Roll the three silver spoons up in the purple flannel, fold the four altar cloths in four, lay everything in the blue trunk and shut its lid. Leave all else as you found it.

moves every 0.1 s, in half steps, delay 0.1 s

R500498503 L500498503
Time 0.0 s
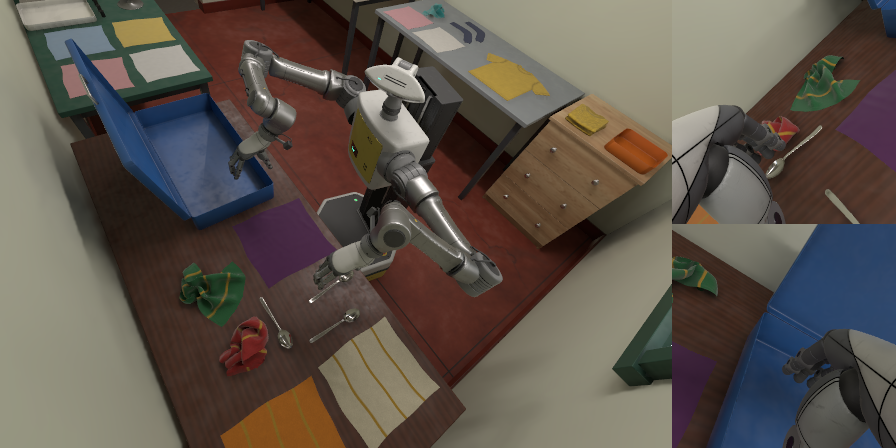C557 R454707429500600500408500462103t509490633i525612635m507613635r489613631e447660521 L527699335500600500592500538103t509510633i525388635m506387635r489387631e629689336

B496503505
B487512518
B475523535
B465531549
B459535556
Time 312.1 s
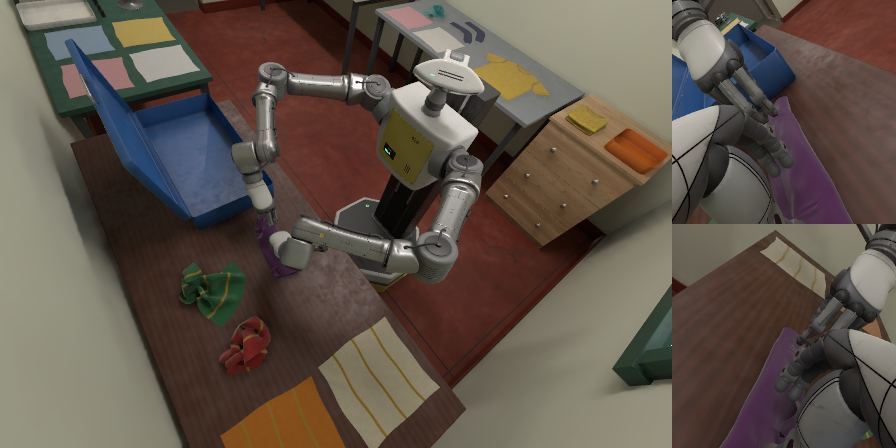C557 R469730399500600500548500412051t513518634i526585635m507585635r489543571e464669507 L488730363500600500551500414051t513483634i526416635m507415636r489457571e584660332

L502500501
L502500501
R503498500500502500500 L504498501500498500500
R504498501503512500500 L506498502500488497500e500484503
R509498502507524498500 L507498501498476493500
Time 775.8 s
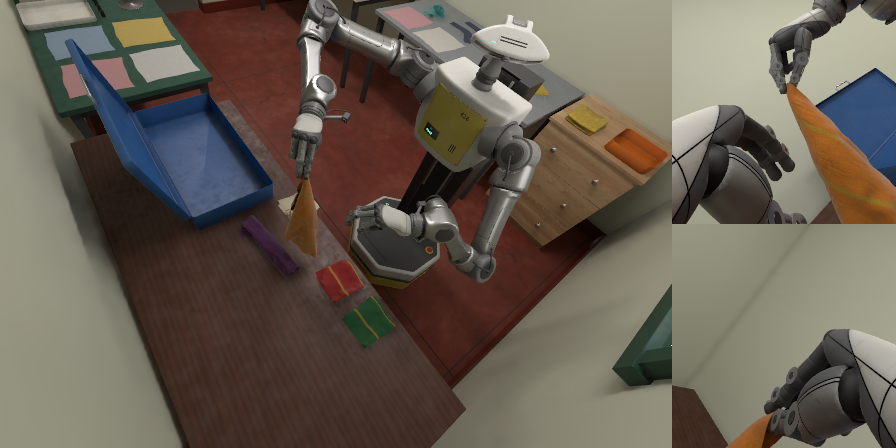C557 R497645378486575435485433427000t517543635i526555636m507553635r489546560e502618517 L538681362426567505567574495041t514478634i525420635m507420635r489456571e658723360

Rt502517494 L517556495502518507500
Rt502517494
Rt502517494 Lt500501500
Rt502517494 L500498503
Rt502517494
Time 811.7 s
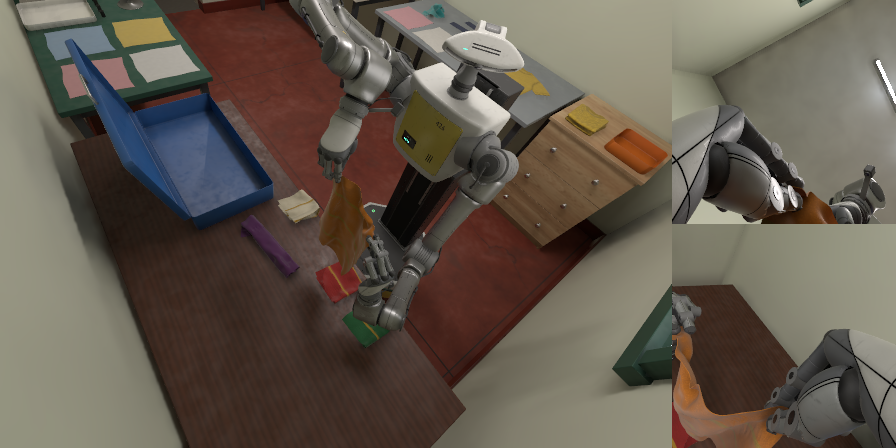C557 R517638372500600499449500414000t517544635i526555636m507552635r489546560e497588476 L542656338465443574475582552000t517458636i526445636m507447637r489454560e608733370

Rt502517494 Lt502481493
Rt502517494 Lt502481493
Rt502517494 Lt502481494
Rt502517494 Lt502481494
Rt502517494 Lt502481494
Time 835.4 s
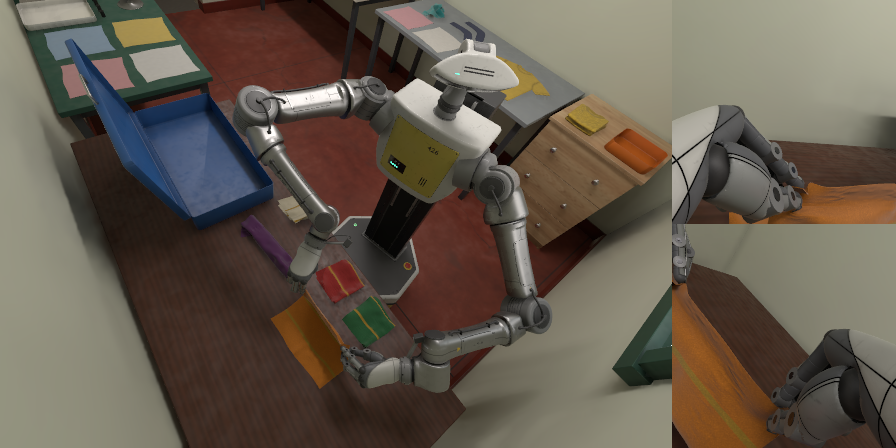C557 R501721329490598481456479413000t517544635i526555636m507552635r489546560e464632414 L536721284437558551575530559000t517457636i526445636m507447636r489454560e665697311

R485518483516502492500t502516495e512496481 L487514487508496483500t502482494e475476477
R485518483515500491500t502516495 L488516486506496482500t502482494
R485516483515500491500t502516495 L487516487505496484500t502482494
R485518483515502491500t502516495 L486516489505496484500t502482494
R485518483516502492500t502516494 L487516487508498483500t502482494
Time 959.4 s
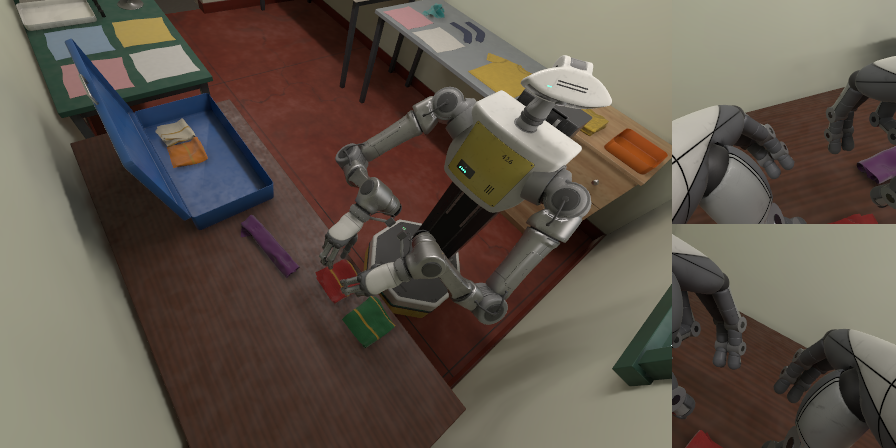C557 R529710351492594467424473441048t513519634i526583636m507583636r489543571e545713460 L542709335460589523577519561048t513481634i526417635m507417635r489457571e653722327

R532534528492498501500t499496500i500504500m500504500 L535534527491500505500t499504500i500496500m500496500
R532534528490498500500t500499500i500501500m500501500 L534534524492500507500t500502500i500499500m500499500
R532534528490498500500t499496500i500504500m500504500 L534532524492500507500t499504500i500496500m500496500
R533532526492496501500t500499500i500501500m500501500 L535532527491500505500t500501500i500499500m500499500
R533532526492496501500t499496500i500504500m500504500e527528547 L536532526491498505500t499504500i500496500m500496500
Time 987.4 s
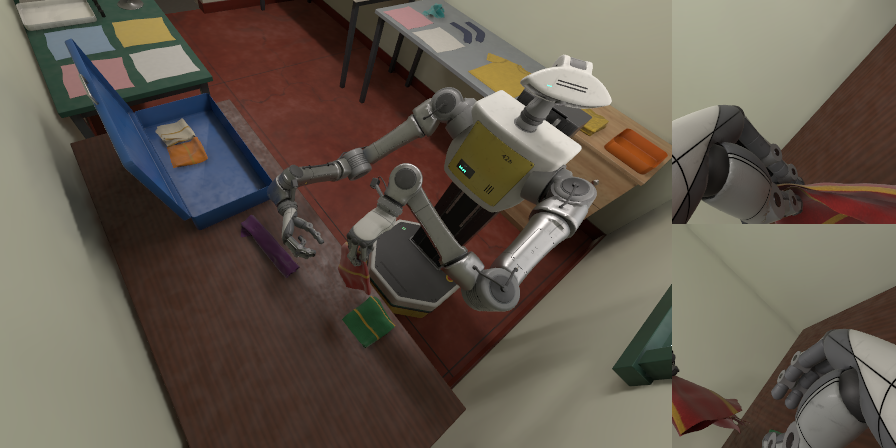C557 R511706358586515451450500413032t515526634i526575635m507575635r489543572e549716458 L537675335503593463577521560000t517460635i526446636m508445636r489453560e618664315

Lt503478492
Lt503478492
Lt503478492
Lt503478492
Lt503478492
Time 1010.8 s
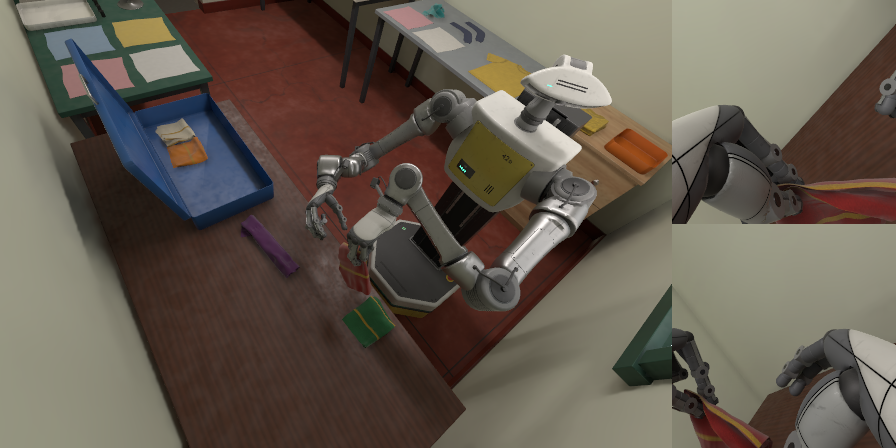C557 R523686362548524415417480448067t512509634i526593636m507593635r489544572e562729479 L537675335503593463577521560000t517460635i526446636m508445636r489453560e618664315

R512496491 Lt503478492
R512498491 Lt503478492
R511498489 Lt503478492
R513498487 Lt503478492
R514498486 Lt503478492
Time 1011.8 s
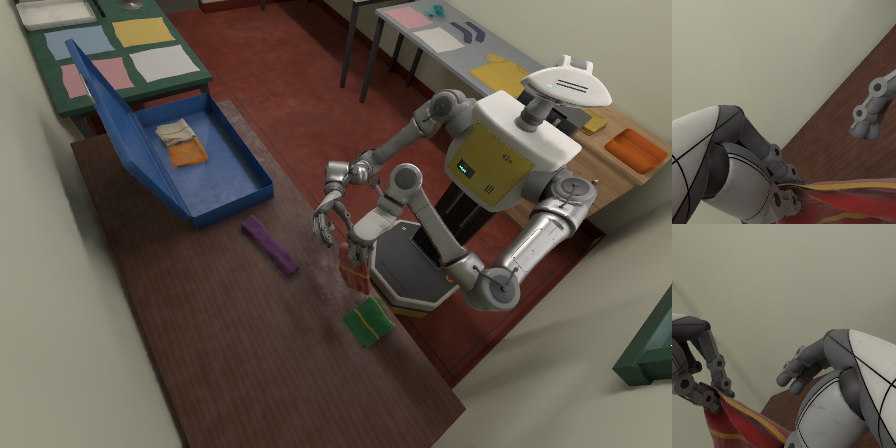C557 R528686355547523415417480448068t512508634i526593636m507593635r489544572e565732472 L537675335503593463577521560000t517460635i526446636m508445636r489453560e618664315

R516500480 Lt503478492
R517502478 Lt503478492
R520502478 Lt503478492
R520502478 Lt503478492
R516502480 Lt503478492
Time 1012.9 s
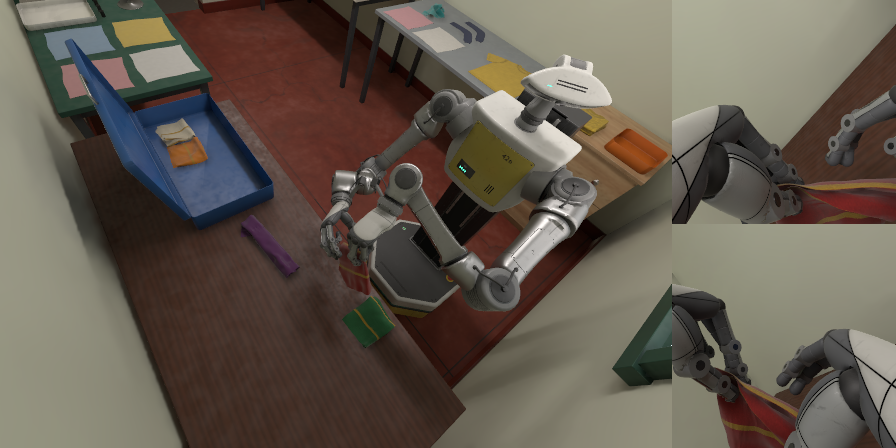C557 R533687348547524415417480448068t512508634i526593636m507593635r489544572e569733465 L537675335503593463577521560000t517460635i526446636m508445636r489453560e618664315

R516508480t500501500m500499500 Lt503478492
R517508478 Lt503478492
R515508481499502502500i500499500 Lt503478492
R514506483 Lt503478492
R511504486t500502500i500498500m500498500 Lt503478492
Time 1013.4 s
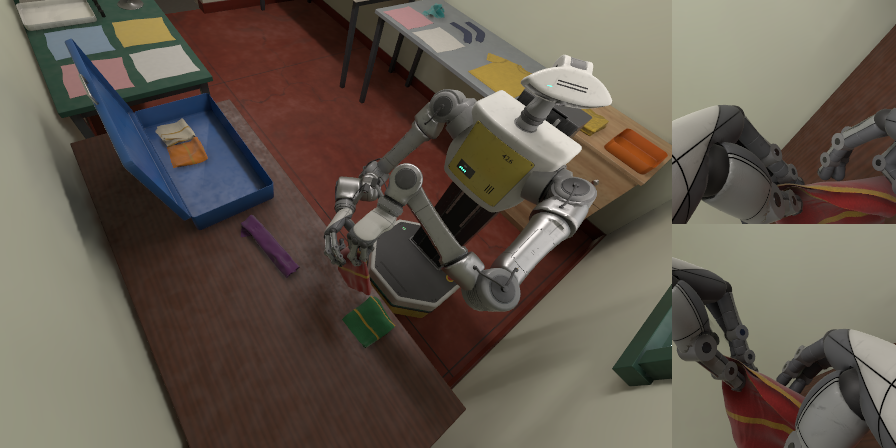C557 R537690343547523415417479449067t512509634i526592636m507593635r489544572e573735461 L537675335503593463577521560000t517460635i526446636m508445636r489453560e618664315

R506502492t500505500r500500499 Lt503478492
R504502495t500501500i499500500m500499500r500499500 Lt503478492
R503500500i500499500r500499500 Lt503478492
Rr500500501 Lt503478492
Rt500501500m500499500r500501500 Lt503478492
Rt500501500i500501500m500499500 Lt503478492
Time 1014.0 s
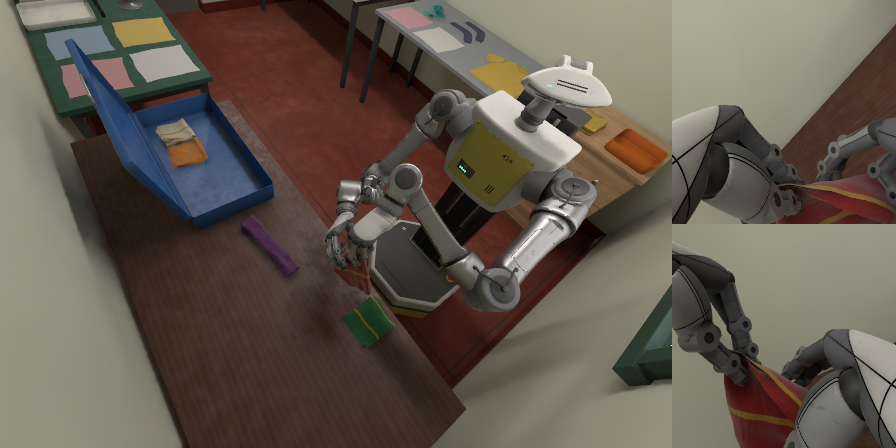C557 R537690342547523415417479449063t512511634i526591636m507591635r489544571e573735460 L537675335503593463577521560000t517460635i526446636m508445636r489453560e618664315

R501498498t500505500i500498500m500498500r500500499 Lt503478492
Rt500501500i500499500m500499500 Lt503478492
Rt500501500i500499500 Lt503478492
Rt500506500i500497500m500497500r500500499 Lt503478492
Rt500502500r500500501 Lt503478492
R502498501i500499500m500499500r500500501 Lt503478492
Rt500504500i500497500m500497500r500500499 Lt503478492
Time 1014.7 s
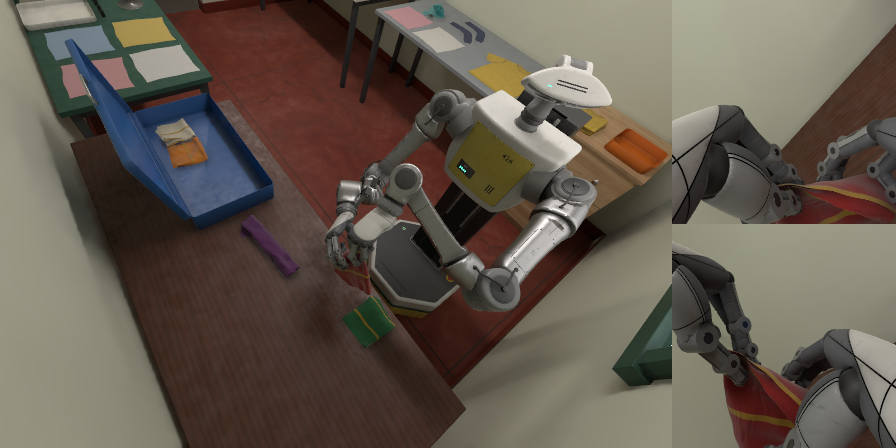C557 R537690341547523415417479449054t513516634i526587636m507587635r489543571e573735460 L537675335503593463577521560000t517460635i526446636m508445636r489453560e618664315

Rt500499500i500499500m500499500r500501500 Lt503478492
Rt500504500i500497500m500497500r500500499 Lt503478492
Rt500500501m500499500r500500501 Lt503478492
Rt500499500i500499500 Lt503478492
R500498500t500504499i500497499m500497499r499500500 Lt503478492
Rt500501500i500498500m500499500r500500501 Lt503478492
Rt501504500i500496500m500496500 Lt503478492
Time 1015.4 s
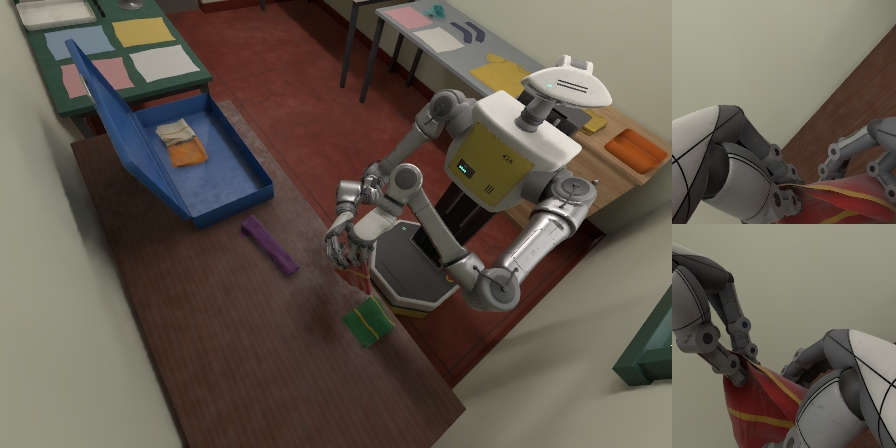C557 R537690341547523415417479449047t514520634i526583635m507583635r489544571e573735460 L537675335503593463577521560000t517460635i526446636m508445636r489453560e618664315

R503498500t500501500i500499500m500499500r501500500 Lt503478492
Rt500507499i500497499m500497499r500500498 Lt503478492
Rt500501500i500498500m500498500r500500499 Lt503478492
Rt500501500m500499500 Lt503478492
Rt500505499i500497500m500497500r500500498 Lt503478492
Rt500501500i500499500m500499500r500500501 Lt503478492
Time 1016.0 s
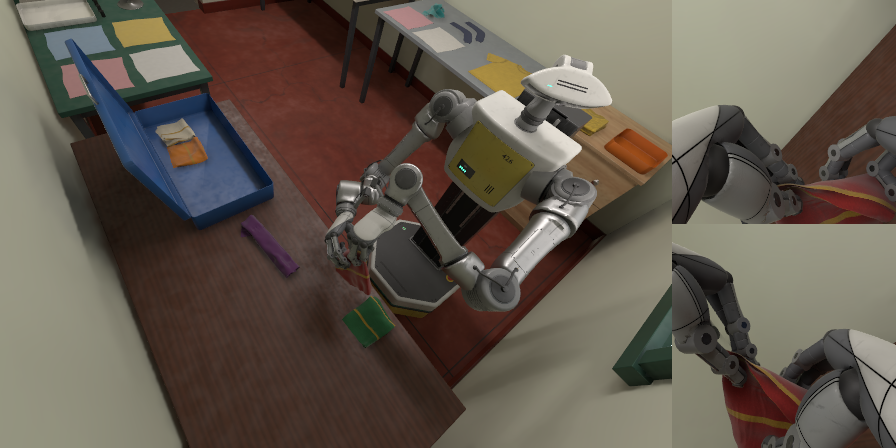C557 R537690341547523415417479449040t514524634i526579635m507580635r489543571e573735460 L537675335503593463577521560000t517460635i526446636m508445636r489453560e618664315

Rt500499500m500500501 Lt503478492
Rt500503500i500498500m500499500r500500501 Lt503478492
Rt500500501i500498500m500498500 Lt503478492
Rt500501500i500499500m500499500 Lt503478492
Rt500506499i499497499m500496499r500500498 Lt503478492
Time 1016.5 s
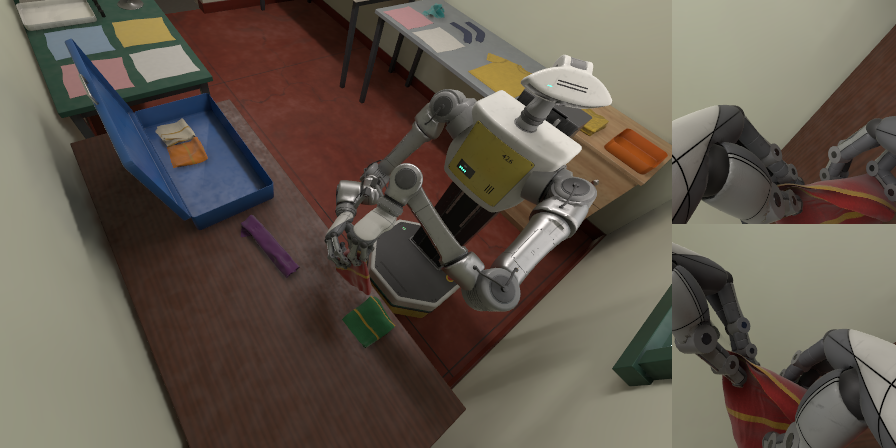C557 R537690341547523415417479449034t515526634i526576635m507577635r489543571e573735460 L537675335503593463577521560000t517460635i526446636m508445636r489453560e618664315

R500498500t500502500i500498500m500498500r500500501 Lt503478492
Rt500499500i500501500m500501500r500500501 Lt503478492
Rt500502500i500499500m500499500r500500501 Lt503478492
Rt500499500i500499500m500498500 Lt503478492
Rt500501500i500499500m500499500 Lt503478492
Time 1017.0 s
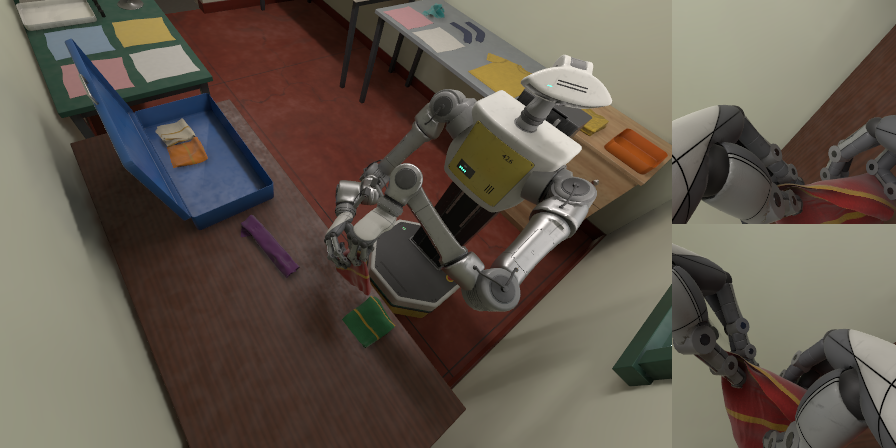C557 R537690341547523415417479449029t515529634i525574635m507575635r489543571e573735460 L537675335503593463577521560000t517460635i526446636m508445636r489453560e618664315

Rt500506499i500498500m500498500r500500498 Lt503478492
R503498500t500499501i500501501m500500501r500500501 Lt503478492
Rt500499500i500501500r500500501 Lt503478492
Rt500503499i500497499m500497499r500500499 Lt503478492
Rt500501500i500497500m500497500r499500500 Lt503478492
Rt500501500i500499500m500499499r499500500 Lt503478492
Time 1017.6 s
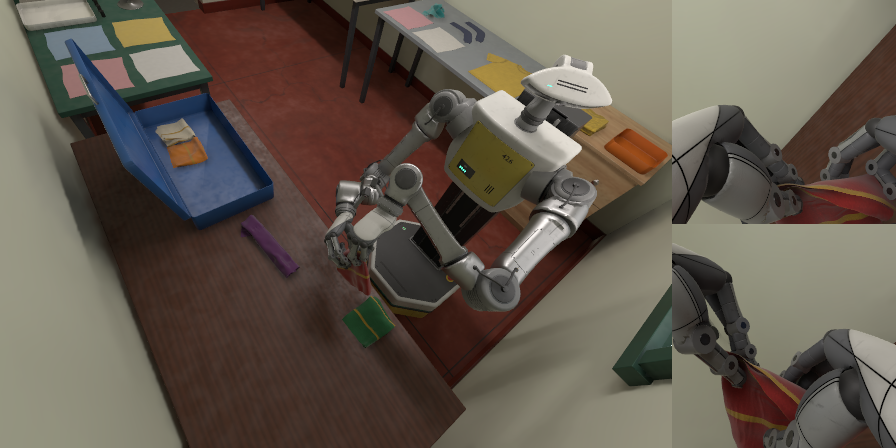C557 R537690341547523415417479449024t516532633i525572635m507573635r489543570e573735460 L537675335503593463577521560000t517460635i526446636m508445636r489453560e618664315

Rt500505499i500499500m500498499r500500499 Lt503478492
Rt500499500i500499500m500499500r501500501 Lt503478492
Rt500501500r501500500 Lt503478492
Rt500504499i500497499m500497499r500500498 Lt503478492
R502498501t499497501i500500501m500500501r500500501 Lt503478492
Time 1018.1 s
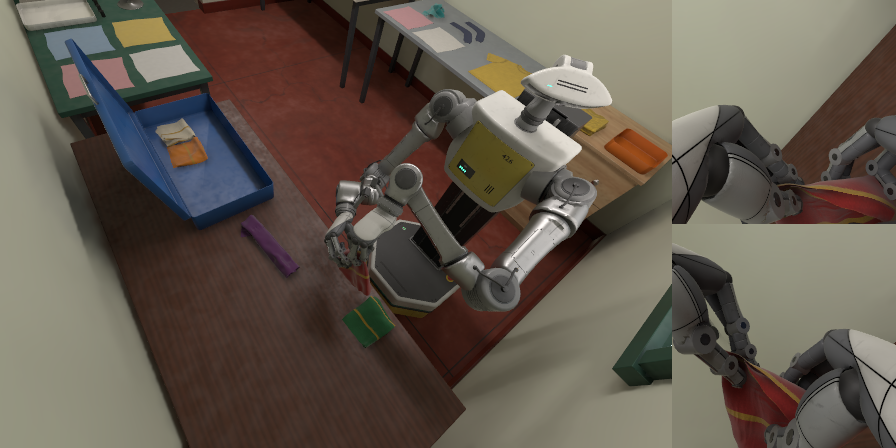C557 R537690341547523415417479449022t516533633i525571635m507571635r490543571e573735460 L537675335503593463577521560000t517460635i526446636m508445636r489453560e618664315

R499496502t499496501i500501501m500501501r500500501 Lt503478492
R498496503t499500500i500499500m500499500r500500501 Lt503478492
R496496505t500500501i500498500m500499500 Lt503478492
R495494506t501503500i500495500m500496500 Lt503478492
R495494506t500503500i500496500m500496500r500500501 Lt503478492
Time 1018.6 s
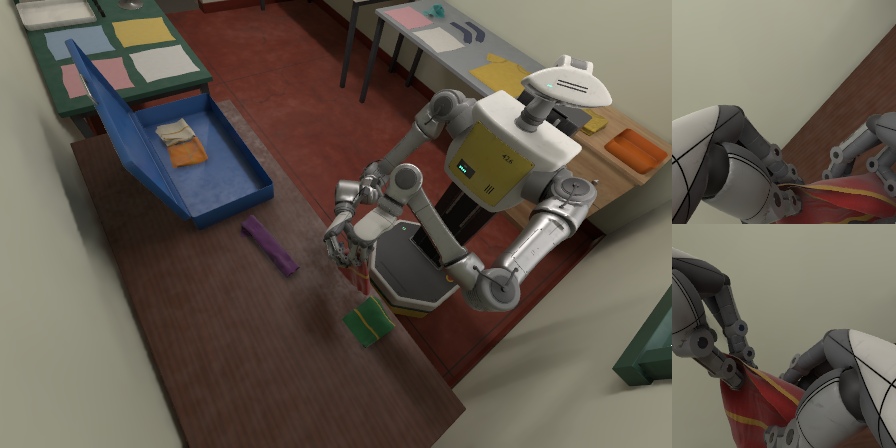C557 R536690342547523415417479449020t516532634i525569635m507569635r489543571e572734460 L537675335503593463577521560000t517460635i526446636m508445636r489453560e618664315

R498494506t501505500i500494500m500495500 Lt503478492
R499496504m500496500 Lt503478492
R498496503t500503500i500496500m500496500 Lt503478492
R498498503m500499500 Lt503478492
Rt500506498i499496499m500497499r500500498 Lt503478492
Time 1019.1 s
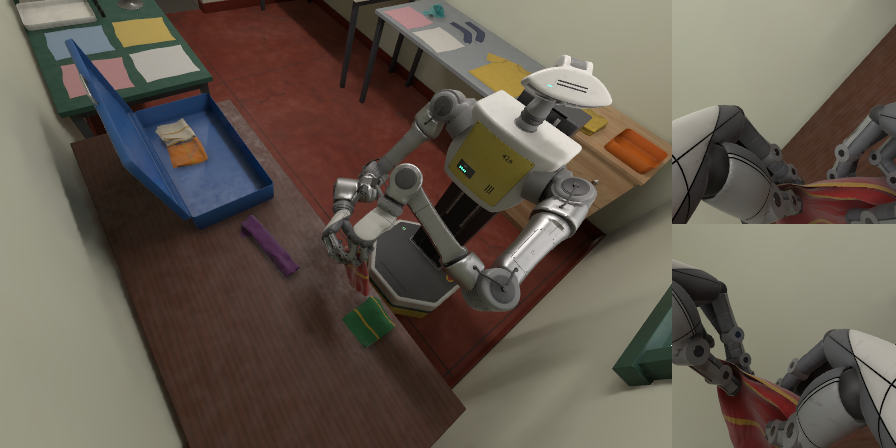C557 R534689343547523415417479449008t516538634i526562636m507563635r489543572e570734461 L537675335503593463577521560000t517460635i526446636m508445636r489453560e618664315

R502498501t501511497i499494498m500495498r500500497 Lt503478492
Rt501511497i499494498m500494498r500500497 Lt503478492
R502496501t500508497r500500497 Lt503478492
Rt500508497i499495498r500500497 Lt503478492
R500498503t500509497i499494498r500500497 Lt503478492
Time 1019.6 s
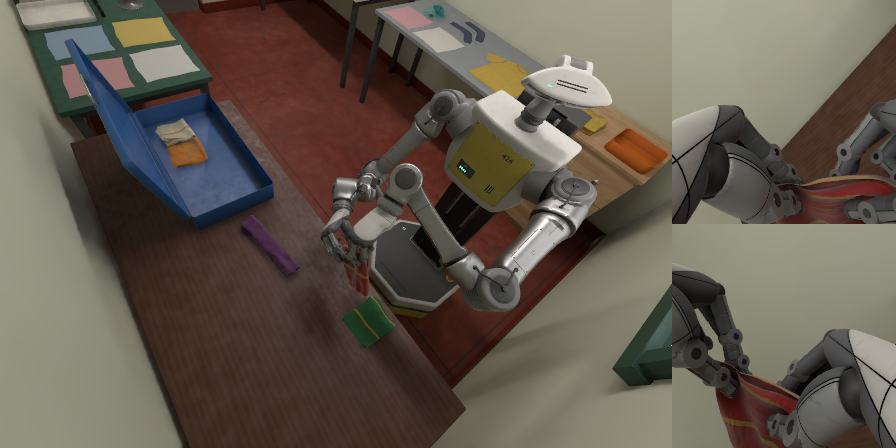C557 R534689343547523415417479449000t517543633i525559635m507559634r489543568e570734461 L537675335503593463577521560000t517460635i526446636m508445636r489453560e618664315

Rt500509497r500500497 Lt503478492
R502498501t500509497r500501497 Lt503478492
Rt500509497m499496498r500501497 Lt503478492
Rt500509497r500501497 Lt503478492
Rt500509497 Lt503478492
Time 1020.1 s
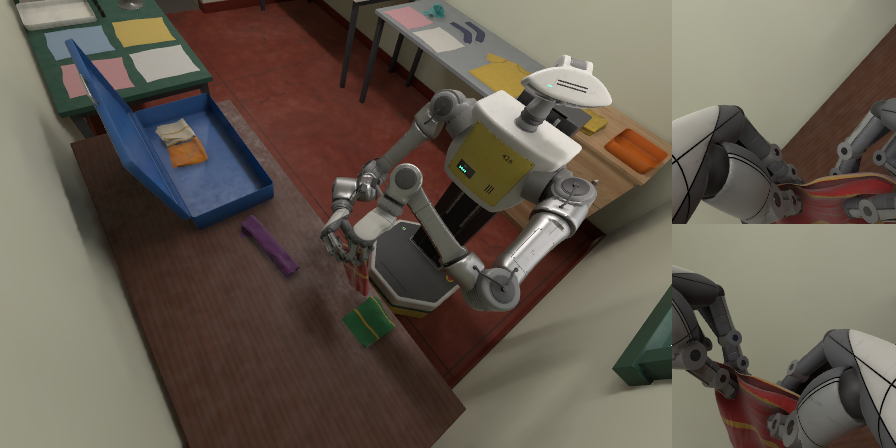C557 R534689343547523415417479449000t517543633i525559635m506559634r489545562e570734462 L537675335503593463577521560000t517460635i526446636m508445636r489453560e618664315

Rt500509497r500501498 Lt503478492
Rt500509497 Lt503478492
Rt500509497r500502499 Lt503478492
Rt500509497 Lt503478492
Rt500509497 Lt503478492
Rt500509497 Lt503478492
Rt500509497 Lt503478492
Rt500509497 Lt503478492
Rt500509497 Lt503478492
Rt500509497 Lt503478492
R502498501502500501500t500509497 Lt503478493
R500498503506500505500t500509497 L503500500506502505500t502479493e509494489
R496496505513500510500t500509497 L504504498511502511500t502480493i497510496m498509495e521492476
R493494505516502512500t500509497 L508504496514504514500t502481493
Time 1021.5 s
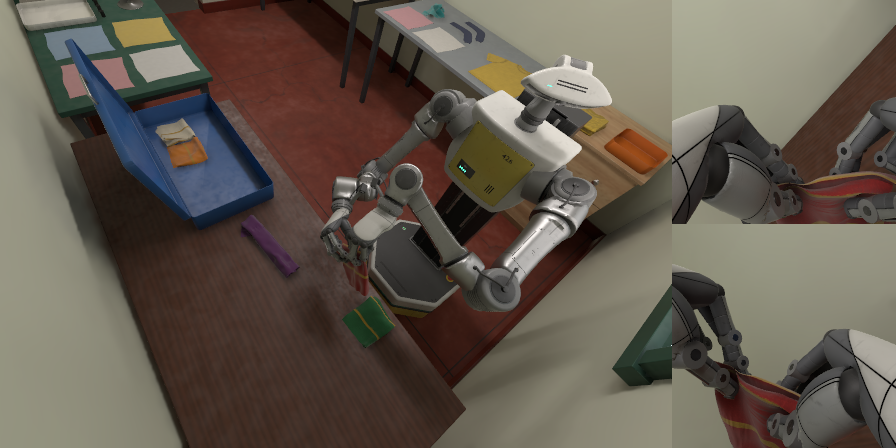C557 R533689343546527415417479448000t517543633i525559635m506559634r489547560e568732462 L537676335501594466577521560000t517460635i526446636m508445637r489453560e620663312

R493496505517502514500t500509497 L507506498514504514500t502481493
R496496505517502514500t500509497 L506506499514504514500t502481494
R496496505514502514500t500509497 L504506498513504513500t502482494i496509497
R495496506514502514500t500509497 L505508497513506513500t502482494
R496496505514502514500t500509497 L507508498513506516500t502482494
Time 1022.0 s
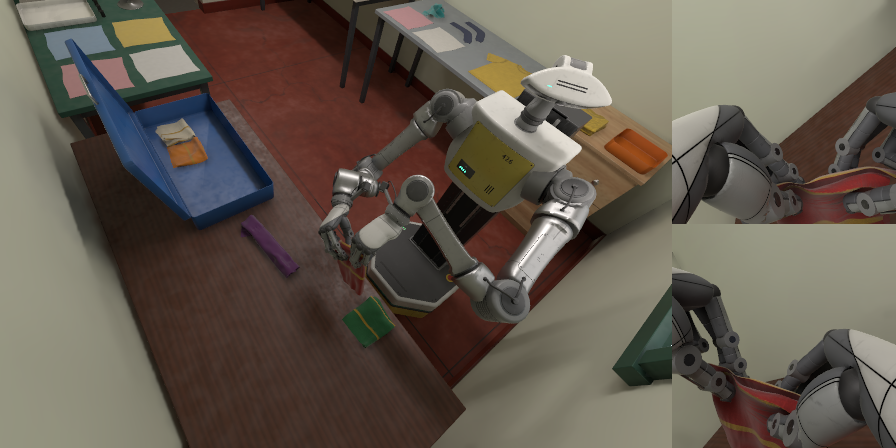C557 R531689345540544420419476447000t517543633i525559635m506559634r489547560e561728462 L537678335488597478577523560000t517461635i527447636m506446636r489453560e626669308

R498496503516504515500t500509497 L506508499513504516500t502481494m500508496
R498496503516504515500t500509497 L504508498513504516500t502481494
R498496503514502514500t500509497 L504508498512506514500t502481494e532526485
R499498504514502514500t500509497 L507510498512506514500t502481494e531524486
R500496503514504514500t500509497 L507510498513504516500t502481494
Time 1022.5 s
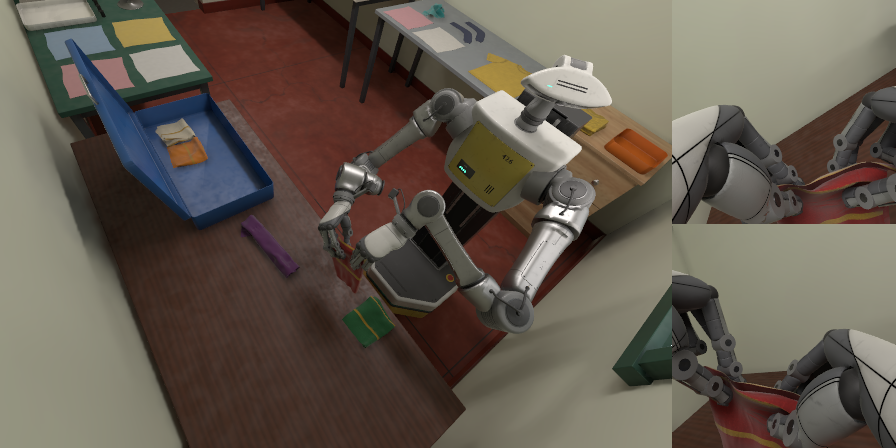C557 R529690346531559426421474445000t517543633i525559635m506559634r489547560e556724462 L537680335474596490576527559000t516461636i526447635m507446636r489453560e634677304

R500496503514504514500t500509497 L506510499513506516500t502481494
R500498503514504514500t500509497 L504510498512506514500t502481494e527546501
R500498503514504514500t500509497 L504510498512506514500t502481494e528548504
R500498503513504516500t500509497 L503512500513506516500t502481494
R502498501513504516500t500509497 L504512498512506517500t502481494
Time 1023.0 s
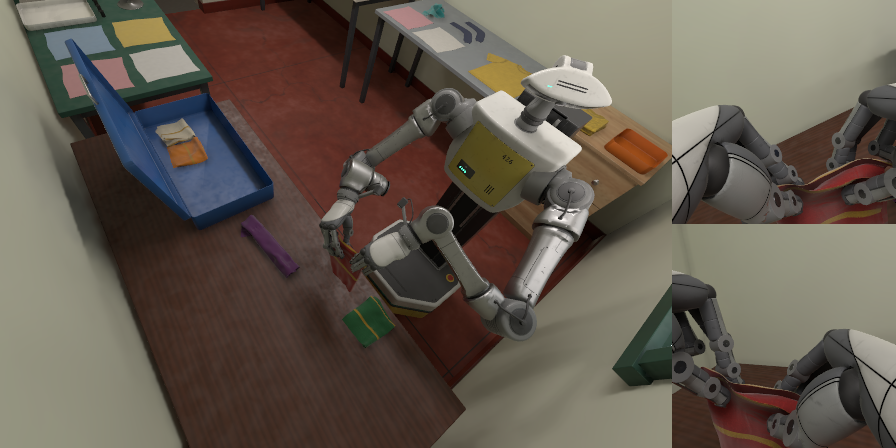C557 R528690347520572433422471445000t517543633i525559635m506559634r489547560e552720460 L537683335462592502576530558000t516461636i526447635m507446636r489453560e642687304

R502498501513504516500t500509497 L506514499510506516500t502481494
R502498501512504517500t500509497 L506512499510506516500t502481494
R500498503512504517500t500509497 L504512498510506516500t502481494
R502500501512504517500t500509497 L504512498510506516500t502481494
R502500501510504516500t500509497 L506514499512508517500t502481494
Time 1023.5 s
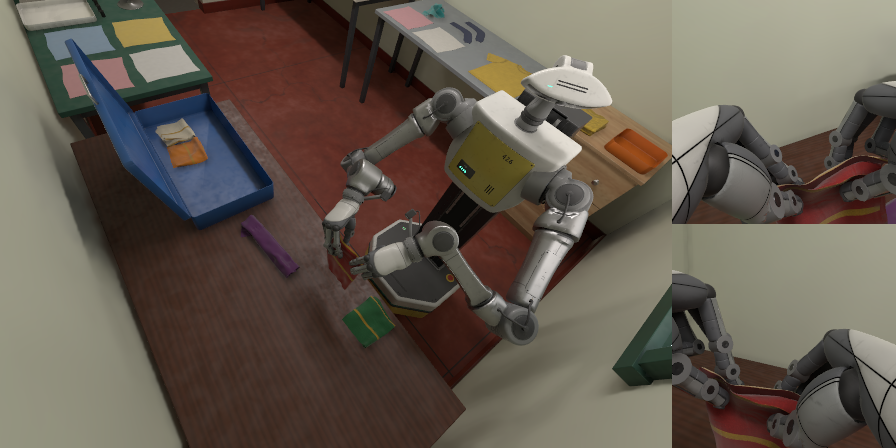C557 R528690347506581441425465444000t517543633i525559635m506559634r489547560e549716458 L538687335450585514574535557000t516461636i526447635m507446636r489453560e651697304

R503500502510506516500t500509497 L506514499511508519500t502481494
R503500502511506519500t500509497 L503516500509508517500t502481494
R504500501511504519500t500509497 L503514500509506517500t502481494
R502500501507502511500t500509497 L503510500507504511500t502481494
Rt500509497 Lt502481494
